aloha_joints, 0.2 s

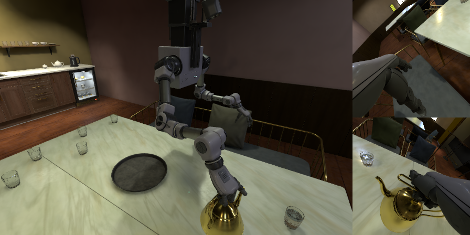R joints 29 34 74 32 -75 7, 577 -533 251, -10 11 -99, 96 -24 -12, 0, tips 54 100 78, 21 38 67, 5 43 76, -11 37 61, -29 51 77. L joints -21 26 118 16 -58 14, 379 369 148, 0 0 -100, -100 0 0, 96, tips 15 12 123, 26 -105 124, 5 -106 125, -16 -106 122, -40 -102 103. Torso joints 565. Base. Camera 715 -1036 792, -54 74 -41, 81 59 1
[-0.370, 0.458, 2.062, 0.275, -1.018, 0.248, 1.00, 0.015, 0.012, 0.123, 0.026, -0.105, 0.124, 0.005, -0.106, 0.125, -0.016, -0.106, 0.122, -0.040, -0.102, 0.103, 0.499, 0.598, 1.289, 0.559, -1.302, 0.116, 0.00, 0.054, 0.100, 0.078, 0.021, 0.038, 0.067, 0.005, 0.043, 0.076, -0.011, 0.037, 0.061, -0.029, 0.051, 0.077, 0.565, 0.000, 0.000, 0.000]

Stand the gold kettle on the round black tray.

[-0.366, 0.456, 2.059, 0.277, -1.017, 0.247, 1.00, 0.015, 0.012, 0.123, 0.026, -0.105, 0.124, 0.005, -0.106, 0.125, -0.016, -0.106, 0.122, -0.040, -0.102, 0.103, 0.506, 0.597, 1.289, 0.553, -1.307, 0.115, 0.00, 0.054, 0.100, 0.078, 0.021, 0.039, 0.065, 0.005, 0.044, 0.074, -0.011, 0.037, 0.059, -0.030, 0.051, 0.077, 0.565, -0.029, 0.049, -0.119]
